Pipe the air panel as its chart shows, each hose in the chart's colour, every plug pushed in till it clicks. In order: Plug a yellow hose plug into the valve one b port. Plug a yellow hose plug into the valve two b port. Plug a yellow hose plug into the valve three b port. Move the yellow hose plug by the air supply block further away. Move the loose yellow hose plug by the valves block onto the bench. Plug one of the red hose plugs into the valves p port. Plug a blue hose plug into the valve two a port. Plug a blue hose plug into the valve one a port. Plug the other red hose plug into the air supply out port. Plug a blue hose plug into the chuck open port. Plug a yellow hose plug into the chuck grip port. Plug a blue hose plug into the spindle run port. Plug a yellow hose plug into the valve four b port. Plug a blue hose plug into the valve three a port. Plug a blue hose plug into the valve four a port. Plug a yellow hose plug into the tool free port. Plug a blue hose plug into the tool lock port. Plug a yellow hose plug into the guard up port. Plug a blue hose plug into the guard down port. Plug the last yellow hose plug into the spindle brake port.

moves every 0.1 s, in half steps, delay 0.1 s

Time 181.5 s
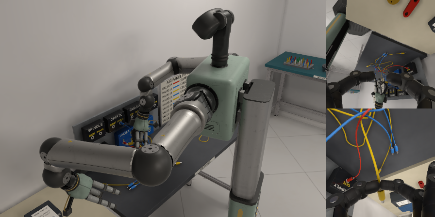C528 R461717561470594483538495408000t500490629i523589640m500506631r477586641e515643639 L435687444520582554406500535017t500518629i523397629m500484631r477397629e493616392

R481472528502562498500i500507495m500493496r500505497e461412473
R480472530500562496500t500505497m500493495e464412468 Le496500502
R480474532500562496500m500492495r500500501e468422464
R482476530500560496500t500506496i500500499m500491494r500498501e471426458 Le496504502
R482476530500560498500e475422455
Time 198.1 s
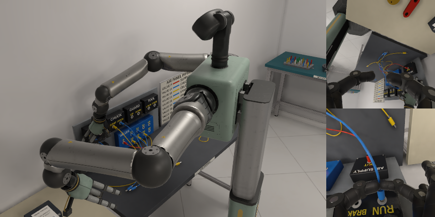C528 R413715562479596516430497429000t500490629i523578645m500506631r477578645e489617585 L435687444520582554406500535017t500518629i523397629m500484631r477397629e493616392

Rt500510494m500484489
R497496510
R494496515
R490496521t500509494m500486490
R487496525t500506496i500502499m500489493r500502499
R482492530t500504498i500506497m500493496r500506497
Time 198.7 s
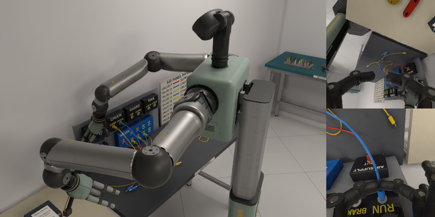C528 R413715563479597516430497428000t500490629i523578645m500506631r477578645e489618585 L435687444520582554406500535017t500518629i523397629m500484631r477397629e493616392

R478492534i500510495m500494496r500510495
R483494528i500510494r500510495
Re498514500
R494496515t500506497m500490494r500503498
R501498508
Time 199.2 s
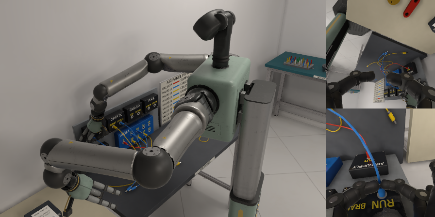C528 R411715565480597515430497428001t500489629i523588639m500508632r477589640e489619585 L435687444520582554406500534017t500518629i523397629m500484631r477397629e493616392

R506500501i500499501m500488493r500499500
R509502495500500500500t500507496
R509502495t500508496i500497502m500487492r500498501
Ri500497502m500486492r500497502
Rt500508495i500496502m500485491r500497502
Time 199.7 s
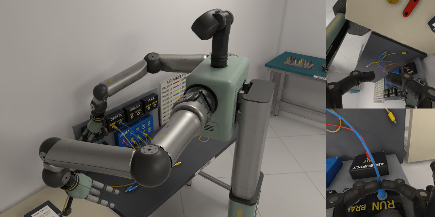C528 R411715565479596516430497429001t500489629i523588640m500508632r477588640e489619586 L434687444520582554406500535017t500518629i523397629m500484631r477397629e493616392

R506500497t500509495i500496502m500484490r500496502
R504498500
Rt500510494i500496502m500483489r500496502
hold
Ri500496502m500482488r500496502
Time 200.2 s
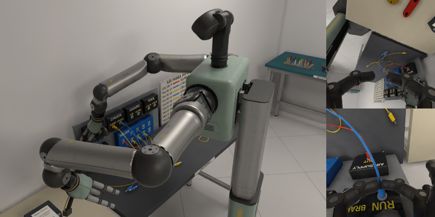C528 R411715565479597516430497429001t500489629i523583642m500507632r477583643e489619585 L435687444520582554406500535017t500518629i523397629m500484631r477397629e494616392

R504498500
Rt500511493i500497502r500497502
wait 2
Rr500499500
Rt500509494i500502499m500485489r500502499
Rt500502497i500512493m500495494r500513493
Rt500495499i500517490m500505497r500518489
Rt500493500i500517489m500509499r500517488
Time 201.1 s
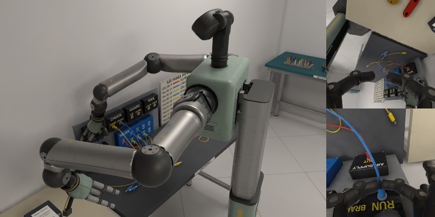C528 R411715565479597516430497429001t500489629i523582643m500507632r477582643e489619585 L435687444520582554406500535017t500518629i523397629m500484631r477397629e494616392

Rt500493500i500514489m500510500r500513490
Rt500496500i500509493m500506501
Rm500502500
hold
R513490495m500499500r500501499
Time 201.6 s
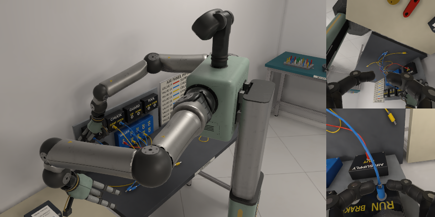C528 R411715564479597516430497429017t500482628i523603629m500517630r477601630e489619585 L435687444520582554406500535017t500518629i523397629m500484631r477397629e494616392

R524478485
R548462483500502500500
R578450491500506502500
R595456515502510502500t500501500e520450573
R601474548502514500500e526448573
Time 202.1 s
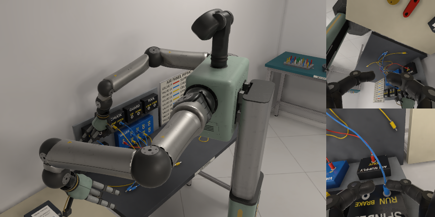C528 R423707562478596516428496431017t500482629i523603629m500516630r477602629e491610598 L435687444520582554406500535017t500518629i523397629m500484631r477397629e494616392

R605490571500518500500e531460580
R601500580500520500500
R597504582502520500500e539482579
R597504584502520500500e542468567
R597504582502518500500e547472566
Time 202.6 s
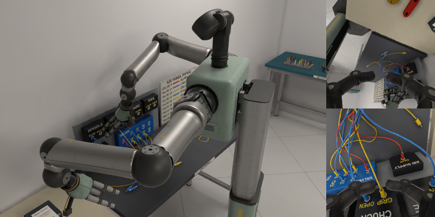C528 R447705579480596521419495442016t500483628i523603629m500516630r477602629e500603617 L435687444520582554406500535017t500518629i523397629m500484631r477397629e493616392

R597504582502518500500e550488570
R595504582502518498500e554496571
R593504585502518500500e559498567
R595508586502518500500e565498566
R593510583502518500500
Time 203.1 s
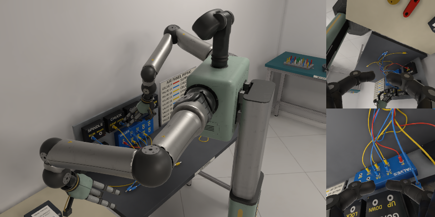C528 R473707601482595525410495456016t500483628i523603629m500516630r477602629e515598637 L435687444520582554406500535017t500518629i523397629m500484631r477397629e493616392

R593514581502520500500
R591518581502520500500
R589526579502518500500
R591532581502516500500
R591536581502518500500
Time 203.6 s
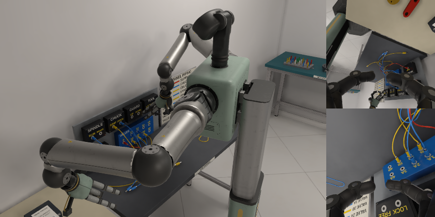C528 R497711623486595529404495473016t500483628i523603629m500516630r477602629e538602655 L435687444520582554406500535017t500518629i523397629m500484631r477397629e493616392

R587538581504518500500
R587538581504518500500e629556537
R587538581502518500500e646572527
R585538580502516500500e654570510
R585540584504516500500e650562491
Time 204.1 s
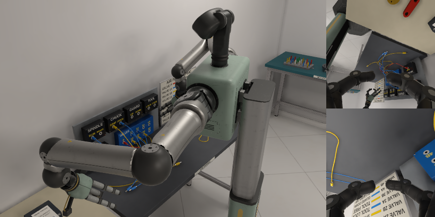C528 R523723648492594533401495490016t500483628i523603629m500516630r477602629e581621666 L435688444520582554406500535017t500518629i523397629m500484631r477397629e493616392

R583538584504518502500e639542478
R583538586504518502500
R583536586504518500500
R583538582502518500500
R585538580502518500500e570500470
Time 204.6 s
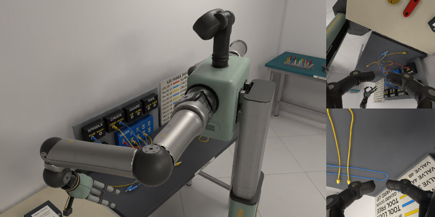C528 R543733669497593536400495505016t500483628i523603629m500516630r477602629e608627660 L435687444520582554406500535017t500518629i523397629m500484631r477397629e493616392

R585536578504516502500e558492470
R589538579504516502500e545492473
R588538577502518500500e530496483
R584542574502518500500e511496495
R580550572504516500500e493492507
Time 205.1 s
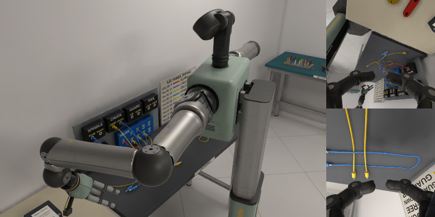C528 R567743690503593538403495522016t500483628i523603629m500516630r477602629e622627653 L435687444520582554406500535017t500518629i523397629m500484631r477397629e493616392

R568560558502512500500e472498519
R546566540502508500500e455506527
R526560519502504500500e453516525
R511542505e464514518
R504524498
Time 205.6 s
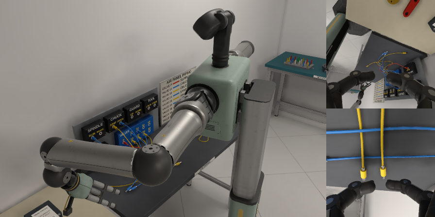C528 R582759704507592539405494531016t500483628i523603629m500516630r477602629e613628657 L435687444520582554406500535017t500518629i523397629m500484631r477397629e493616392

hold
hold
hold
hold
hold
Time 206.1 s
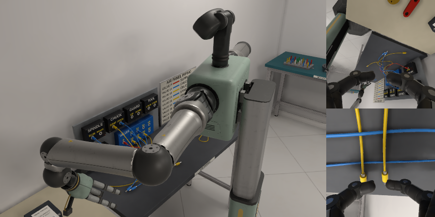C528 R583762704507592539405494531016t500483628i523603629m500516630r477602629e611629659 L435687444520582554406500535017t500518629i523397629m500484631r477397629e493616392

hold
R500500498
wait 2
R500502498
R494514501
R487528507498502500500
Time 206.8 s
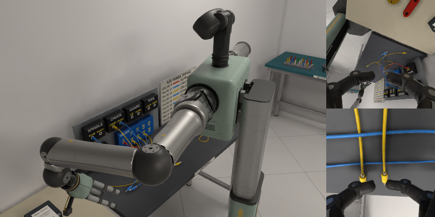C528 R582763704507592539405494531016t500483628i523603629m500516630r477602629e610629659 L435687444520582554406500535017t500518629i523397629m500484631r477397629e493616392

R487532507
R494528501
R500516498e490516501
hold
Rt500500501
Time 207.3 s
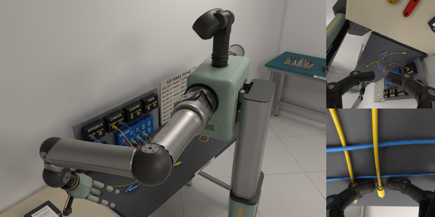C528 R580770705508592538405495532016t500483628i523603629m500516630r477602629e603634661 L435687444520582554406500535017t500518629i523397629m500484631r477397629e493616392

Rt500499501
R502502500
Rt500499501
hold
hold
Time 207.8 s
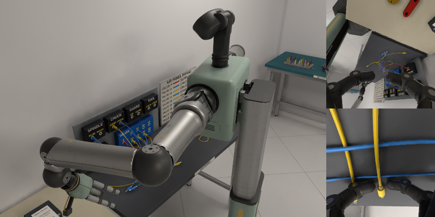C528 R580770705508592538405495532015t500483628i523603629m500516630r477602629e603634661 L435687444520582554406500535017t500518629i523397629m500484631r477397629e493616392

Rt500501501m500499500
Rt500505500m500495500
hold
Rm500495500
Rt500503500m500495500
